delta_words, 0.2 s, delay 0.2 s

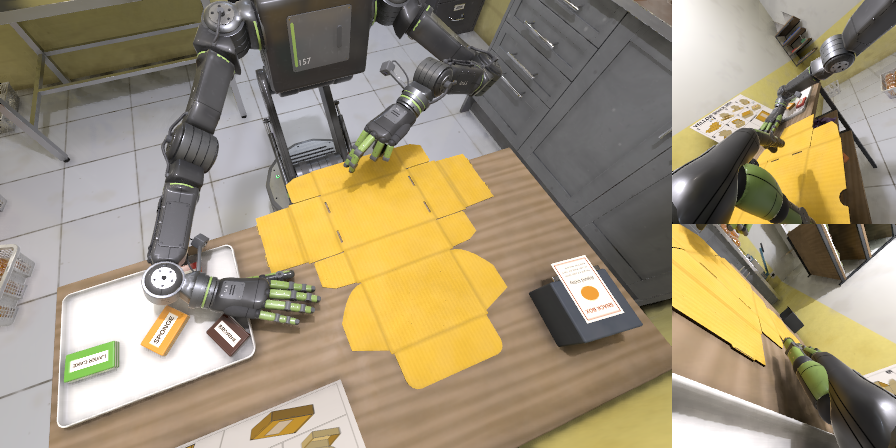R -118 654 144, 47 87 -15, 88 -46 4, 28, tips 56 104 75, 27 141 100, 5 153 102, -18 145 97, -40 121 87. L 74 564 465, -31 90 -30, 63 43 64, 96, tips 22 7 125, 24 -106 124, 6 -107 125, -11 -40 69, -22 -38 65. Base. Camera 1447, 1 89 46, 100 -1 0

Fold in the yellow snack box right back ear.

R right 0 ccw 1 open 1t500499501i500502497m500500500r500500500l500502497 L left 4 down 23 away 1 ccw 1t493505498i500500500m500501500r501500498l501499494 B500500500
